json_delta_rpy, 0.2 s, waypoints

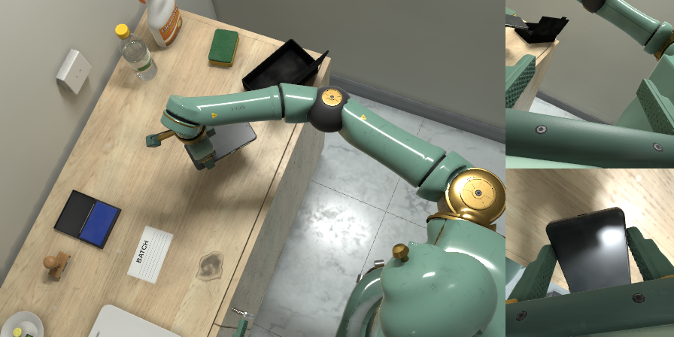R 662 -203 129, 1 1 -100, 79 -61 1, 76. L 343 115 285, 9 -99 -7, -96 -10 27, 110. Camera 283 90 1313, 20 -24 -95, -92 -38 -10

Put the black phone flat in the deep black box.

{"right": {"position": {"x": 11.7, "y": -45.2, "z": 25.3}, "rotation": {"roll": 0.0, "pitch": 0.0, "yaw": 3.0}, "grip": 0.55}, "left": {"position": {"x": -0.1, "y": 0.0, "z": 0.3}, "rotation": {"roll": 0.0, "pitch": -0.1, "yaw": 0.0}}}
